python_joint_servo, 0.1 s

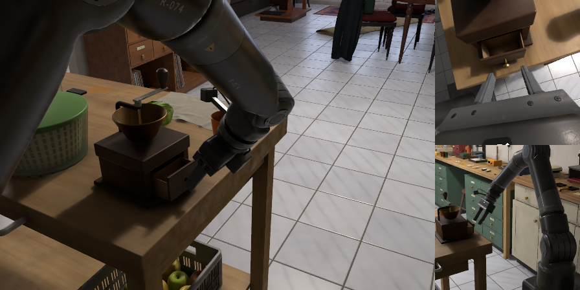R joints 109 33 14 97 34 57 -113, 90 -598 63, 57 -5 -82, -9 -100 0, 58. Camera -271 -48 474, 45 -76 -47, -87 -50 -2
arm.servo_j([1.895, 0.584, 0.237, 1.693, 0.591, 0.989, -1.967])
arm.gripper.move(0.058)

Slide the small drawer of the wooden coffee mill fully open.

arm.servo_j([1.923, 0.550, 0.223, 1.662, 0.576, 1.066, -1.959])
arm.gripper.move(0.066)
